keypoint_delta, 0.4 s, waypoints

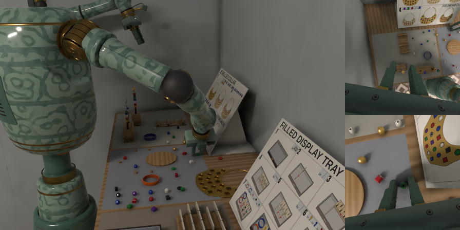R 76 576 1219, -8 87 49, 99 0 17, 23. L -160 183 1643, 38 92 -10, -24 0 -97, 26. Base. Camera 591, -1 32 95, 100 4 0

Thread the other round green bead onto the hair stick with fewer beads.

R500501500513501503488501498 L500500500 B500500500
